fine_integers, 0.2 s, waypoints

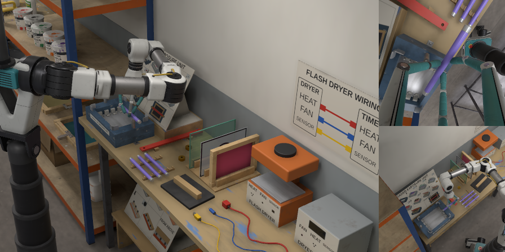R 469 -223 169, -13 9 -99, -81 57 16, 26, tips 0 -8 200, 20 16 200, -20 15 200. Base. Camera -1400 -1221 1331, 81 31 -50, 37 -93 1
46871,-22326,16899,14082,-27175,-2148,2614,0,-837,19971,1961,1552,19986,-1970,1544,19976,0,0,0

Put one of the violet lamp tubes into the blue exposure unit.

50146,-15364,16794,13952,-26930,-2719,1166,0,297,19555,1872,803,19902,-1950,805,19896,3,6,1
